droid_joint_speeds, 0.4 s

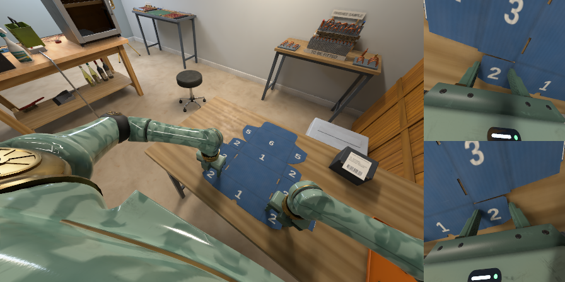R joints 56 37 -88 116 82 -99 126, 332 -123 17, 1 3 -100, -26 -97 -3, 62. L joints 57 42 -83 109 86 -95 91, 383 171 18, 0 -4 -100, -8 -100 4, 62. Torso joints 361. Base. Camera 125 35 592, 55 29 -78, 46 -89 0

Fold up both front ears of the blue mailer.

[0.13, -0.06, 0.10, -0.39, 0.81, 0.00, -0.40, 0.45, 0.25, -0.25, -0.08, -0.50, 0.86, -0.40, -0.09, 0.45, 0.000, 0.000, 0.000, 0.000]
